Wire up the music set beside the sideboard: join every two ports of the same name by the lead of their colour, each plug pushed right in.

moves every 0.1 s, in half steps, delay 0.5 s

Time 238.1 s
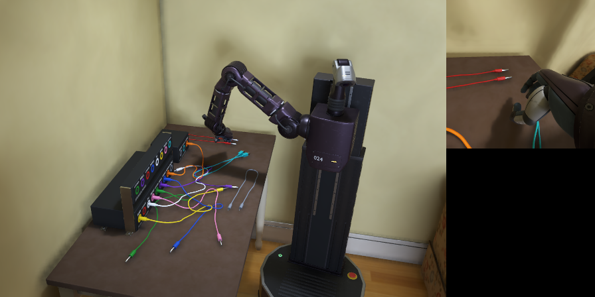C529 R502742709479591537587500549014t514521591i514558591m505537562r492534555l482533550e514642666

R528506483499540499500
R528508483499540499500
R528510483497540500500
R528510483497540500500
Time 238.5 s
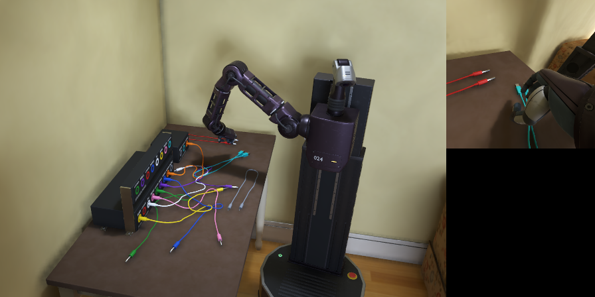C529 R507741706490591539597500523014t514521591i514558591m505537562r492534555l482533550e515643669

R528512483497540500500
R528512483497540500500
R528514483499540501500
R527514485499540501500
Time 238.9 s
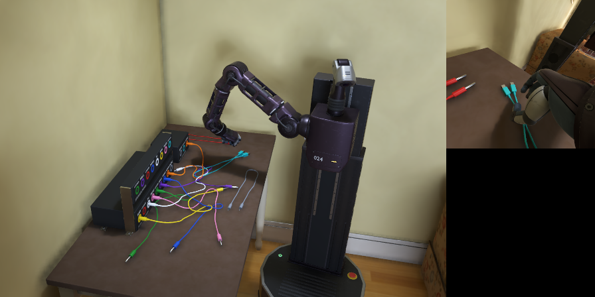C529 R513743703502592539600500496014t514521591i514558591m505537562r492534555l482533550e515644672

R526514486497538503500
R521512487497530503500
R517508492499522501500
hold
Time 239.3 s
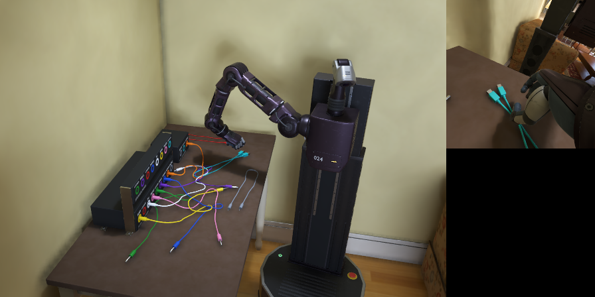C529 R519745700512593535595500470014t514521591i514558591m505537562r492534555l482533550e515646676

hold
hold
R501498496500500500500
hold
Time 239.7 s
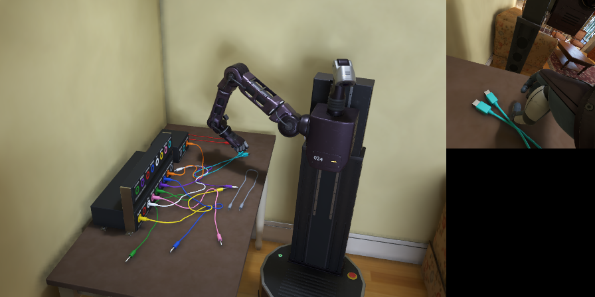C529 R524748697518594530585500447014t514521591i514558591m505537562r492534555l482533550e517648679

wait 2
R504502507504506501500
R510506516508514506500
R514508523513520507500
R517508526516522507500
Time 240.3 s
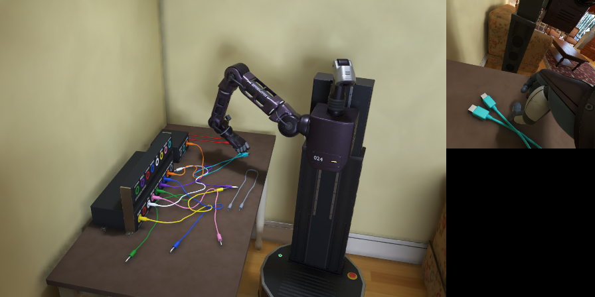C529 R525749697520594529582500443014t514521591i514558591m505537562r492534555l482533550e517648680

R517508528516524507500
R517510528517524509500
R515514527517524506500
R515518524516522504500
R513528518513518504500
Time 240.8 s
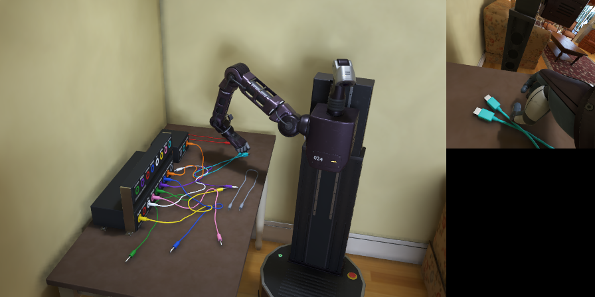C529 R526750699520593532577505437014t514521591i514558591m505537562r492534555l482533550e517648681

R510538513510514504500
R507546504e487542515
R504544499e487540513
R507528487e491524506
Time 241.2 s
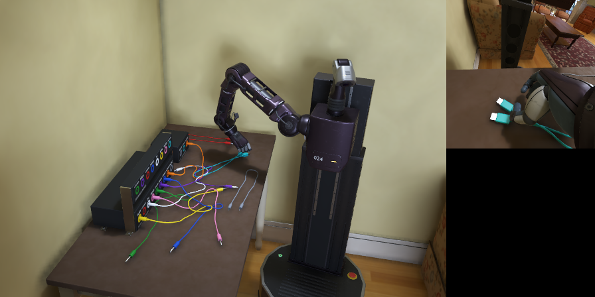C529 R529752705521590538566516426014t514521591i514558591m505537562r492534555l482533550e518650682

R514512480500500500500
R516502476499500499500
R514502480496500496500
R507502487494500494500t499501500
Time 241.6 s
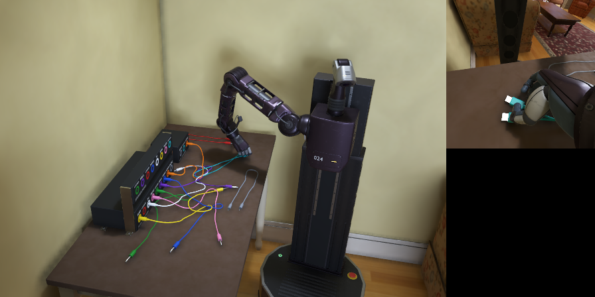C529 R531759709523588542557522421014t514521591i514558591m505537562r492534555l482533550e516655685

R504502493492500494500
R501504496492500494500
R501504496490500493500t498501500
R501504496490500493500t498501501
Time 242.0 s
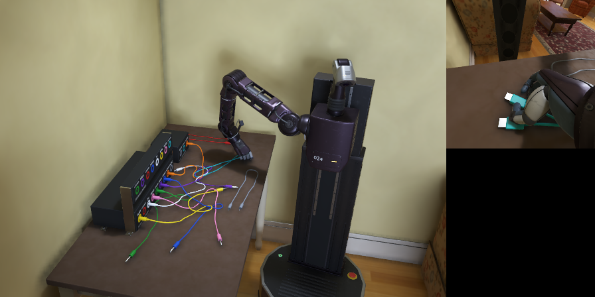C529 R533762706523588542557522421014t515520590i514558591m505537562r492534555l482533550e515658685

R503504494490500493500t497501501
R501502496492500494500t499501500
R501500499492500494500
R501500499492500494500
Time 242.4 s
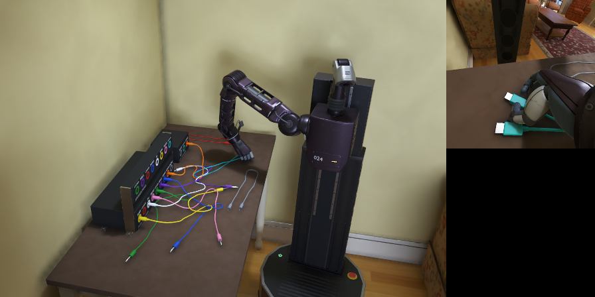C529 R534763705526589538558517420014t515520590i514558591m505537562r492534555l482533550e515659686

R501502499492500494500
R501502499493500493500
R500502497494500494500t501501500m499499502
R501502499496500496500
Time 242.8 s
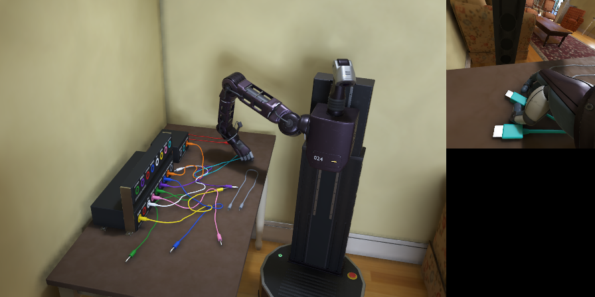C529 R534763705531590532558509419014t513521591i514558591m505537561r492534555l482533550e515661687

hold
Rt500499500m500500501
hold
Rm500501500
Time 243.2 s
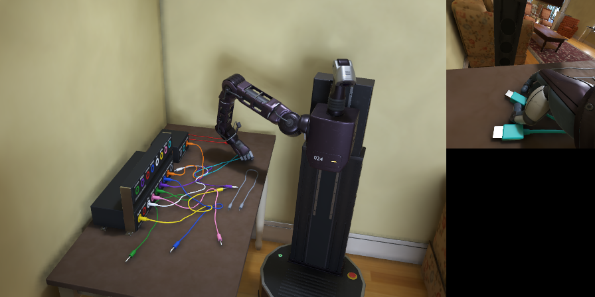C529 R534763705534590527559502419014t513521591i514558591m505537561r492534555l482533550e514664688

hold
Rm500501499
hold
hold
hold
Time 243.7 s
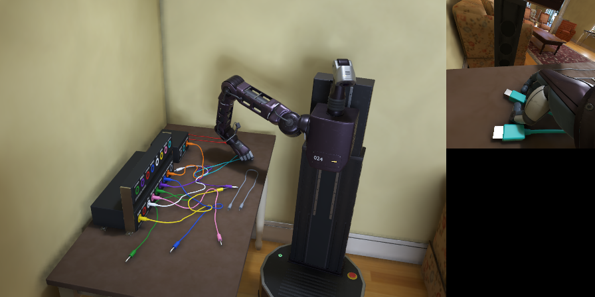C529 R534764705536590525559500419013t514521591i514558591m505536563r492534555l482533550e514665688

hold
R501500499t501505500i501495500
R501500501500502500500
R501500501t500504500i500495500
R503500503500504500500t500502500i500495500
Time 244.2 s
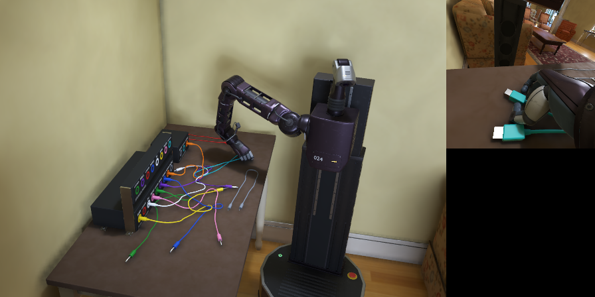C529 R534764705536590525559500419014t514521591i514558591m505537562r492534555l482533550e514665688

Rt499497500i500495500
R503502503500504500500t500501499i501497499l501500499
Rt500506497i501493496m500500498r500500498l501500498
Rt501511496i502490495m501500497
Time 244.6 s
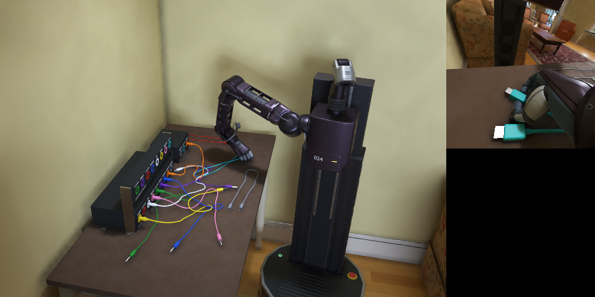C529 R534764705536590525558500419008t515524591i515554592m505537562r492534556l482533550e514665688

Rr500500497l500500498
R501496496m500500497l500500498
R503482497t501510496r500500498
R501466499m500500497r500500498l501500498
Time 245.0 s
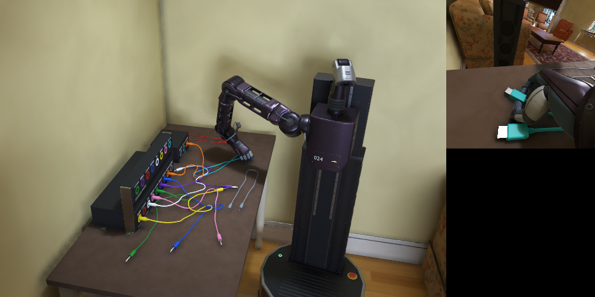C529 R535764706537590524556499417006t514524590i515550592m505537562r492534555l482533550e514666688

R501456499r500500498
R500458497
R501474496m500500498r500500498l500500498
hold
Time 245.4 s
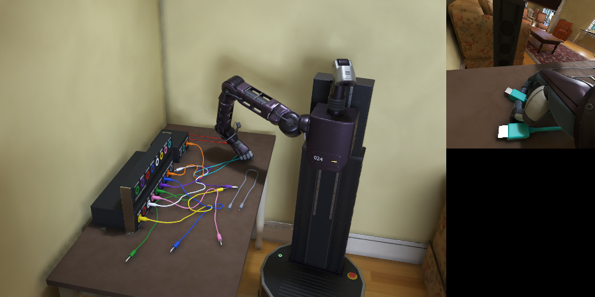C529 R535764706537590524556499417005t514526590i516550592m505537558r492534552l482533547e514666689

R501498499
Rm500501498r500501498l500501499
hold
hold
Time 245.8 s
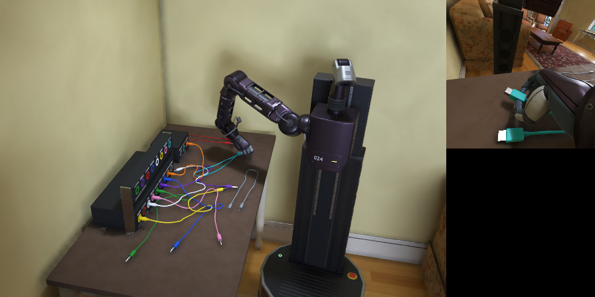C529 R535756706536590524556500417005t515526590i516550592m506537556r492534550l483533546e516660688

R500476497501498501500t502515493i503485491r499501500l500501500
R497456497501496501500t502519490i503482488
R489452497501484501500t502520489i504482487r500501499
R479464496500472500500i504481486r500501499l500500499
R470480496500464500500t503520488
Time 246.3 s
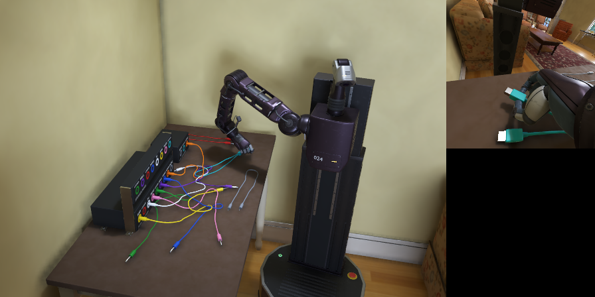C529 R535756706537590524556499417005t515526590i516550592m505538553r492534548l482534544e517658688

R467490496500462500500e490494482
R467498498500460500500
R467498498500460500500
R469500497501460501500
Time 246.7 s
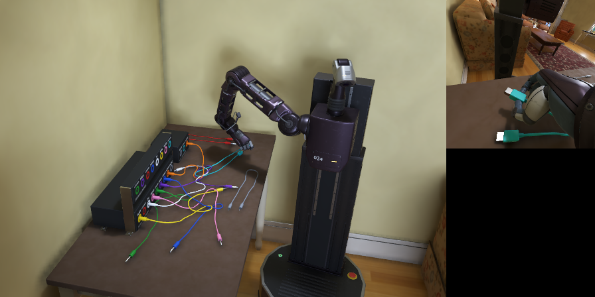C529 R534750706535590526559500419005t514526590i515550592m505538553r491535548l482535543e518653686

R467500496501460501500
R469498497500460500500
R469498497500460500500
R469500497500460500500
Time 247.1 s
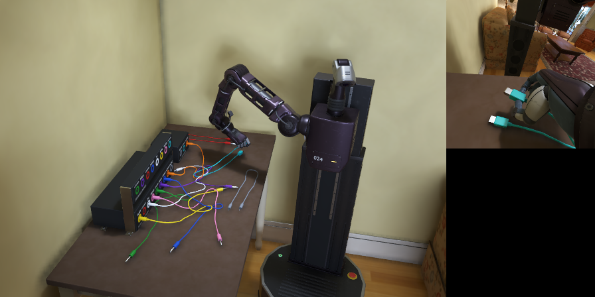C529 R527747706527590534578500437005t514526590i516550592m505538553r491536547l482535543e517650682

R467500498501460501500
R467498498501460501500t503519489i504481487
R467498498500460500500
R469498497500460500500
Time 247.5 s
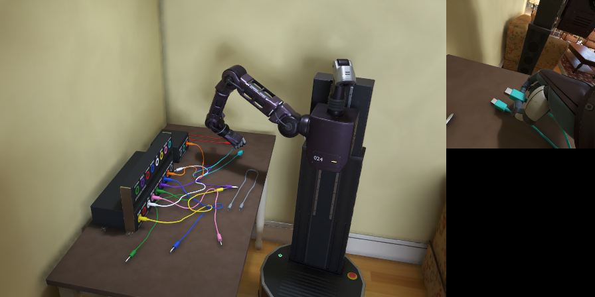C529 R520747706517590540592500460005t514526590i516550592m505538553r491536547l482535543e514650677

R469500497500460500500i504482488
R469498497501460501500t502518490
R469498500500460500500e497498491
R469498500500460500500
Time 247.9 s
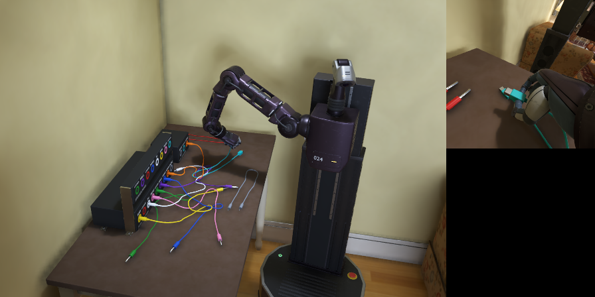C529 R513747706505590543599501486005t514526590i515550592m505538553r491536547l482535543e512649673

R469500500500460500500i504483489
R469500500501458501500t502517491
R467498498501458501500i504483489
R469500497500460500500
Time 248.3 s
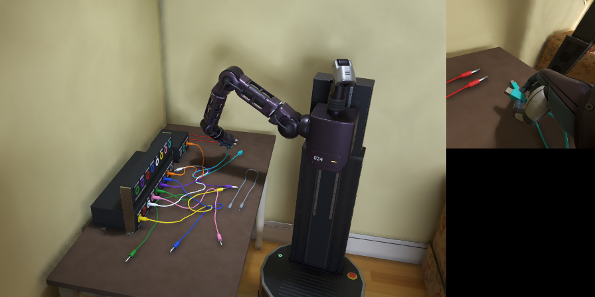C529 R507747706494590543599500514005t515526591i515550592m505538553r491536547l482535543e511648670

R467500498500460500500
R469502500500460500500
R469500500500460500500
R469502500500460500500t502518490i504482488
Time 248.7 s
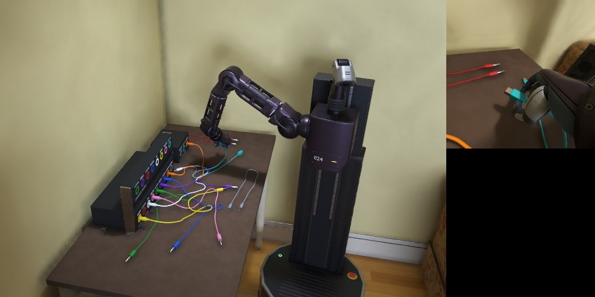C529 R500747706482590540592500540005t515526591i515550592m505538553r491536547l482535543e510648667

R466502500500460503500
R467504498500460503500
R469504500500460500500
R469506500500460500500
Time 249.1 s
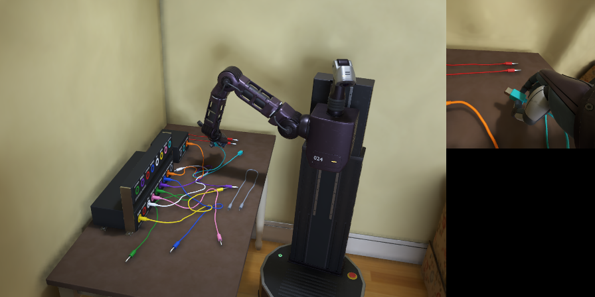C529 R493747706472590534577500564005t515526591i515550592m505538553r491536547l482535543e509647664

R465508501500462500500
R460510503500464500500
R453514504500468500500
R448518507501476501500
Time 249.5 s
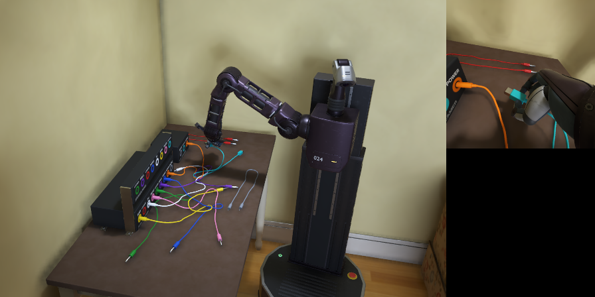C529 R486748706464590525557501582005t514526591i515550592m505538553r491536547l482535543e508647662

R443524508501484501500
R445522510
R456518510
R476510504499500501500
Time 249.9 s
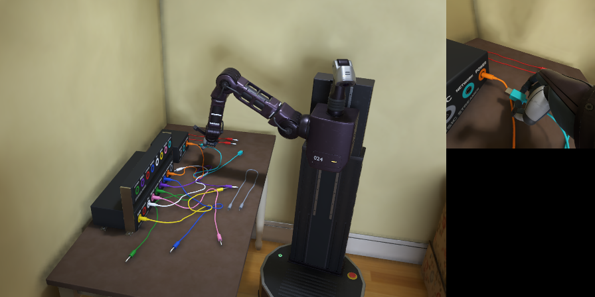C529 R479750706459590514534501594005t514526591i515550592m505538553r491536547l482535543e508649663

R492504500
hold
hold
hold
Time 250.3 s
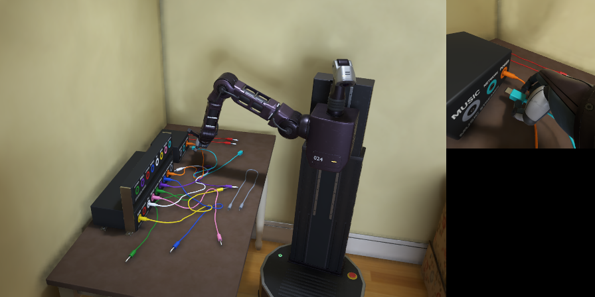C529 R468754708458590510522500597005t514526591i515550592m505538553r491536547l482535543e505655665

hold
hold
R500498500500498497500
R496496501500496494500
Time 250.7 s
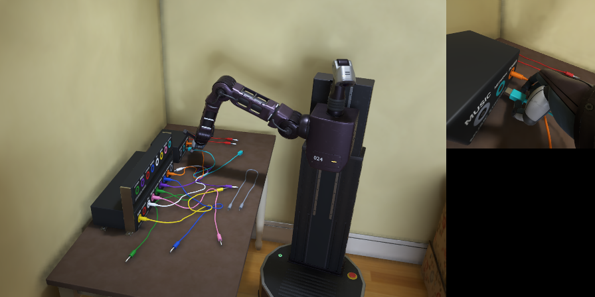C529 R464756709457590509522501597005t514526591i515550592m505538553r491536547l482535543e504657665

R493496501500496492500
R490496501500496492500
R489498503
R489498503
R491498503501500507500
R497498500503500514500
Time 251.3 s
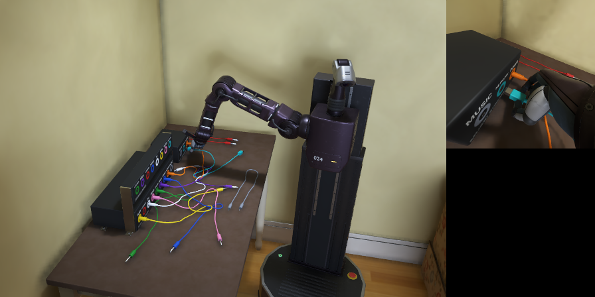C529 R464756709459591508521501598005t514526591i515550592m505538553r491536547l482535543e504657665

R499500499
R500500497501500507500
hold
hold
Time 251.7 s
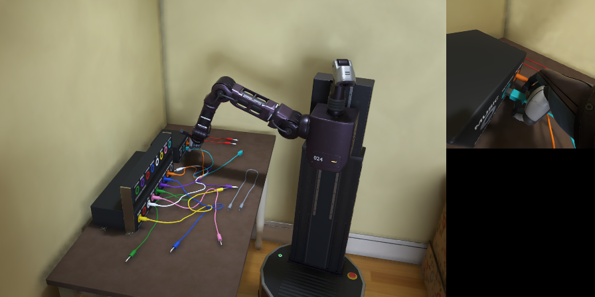C529 R461755710462592508520500598005t514526591i515550592m505538553r491536547l482535543e503658664

hold
R499498496500502500500t503524484i505477482
R499498493500506500500t504526482i506476479
R494498494500508500500t504527481i506475478
